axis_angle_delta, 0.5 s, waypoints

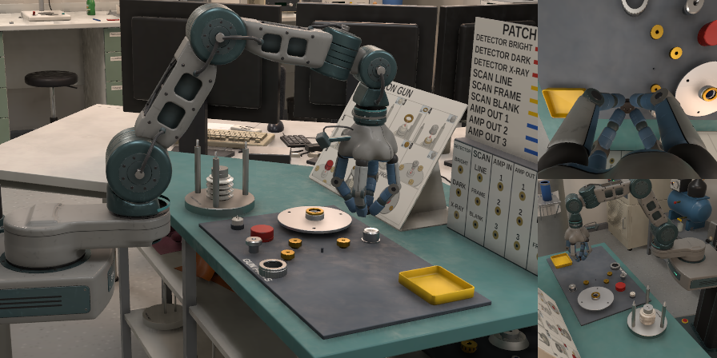R 643 12 121, -1 0 -100, 48 88 0, 18, tips 0 -18 157, 19 0 157, 0 18 157, -18 0 157. Base. Camera 216 -1446 625, 16 94 -29, 99 -16 2

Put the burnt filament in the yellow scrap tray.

position: 7.8 -12.6 -3.3; rotation: -0.01 -0.78 -0.63 0.7; gripper: 0.3; thumb: 0.0 1.3 -0.6; index: -2.1 0.0 -1.2; middle: 0.0 -2.0 -1.1; ring: 1.9 0.0 -1.0
base: 0.0 0.0 0.0
